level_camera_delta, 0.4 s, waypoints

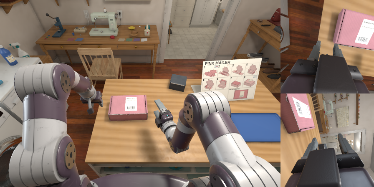R 91 585 442, -31 14 94, -1 -99 15, 70. L -248 619 489, -1 96 29, 100 0 4, 44. Base. Head 0 47. Camera 1652, 0 73 68, 100 0 0

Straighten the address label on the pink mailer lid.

done
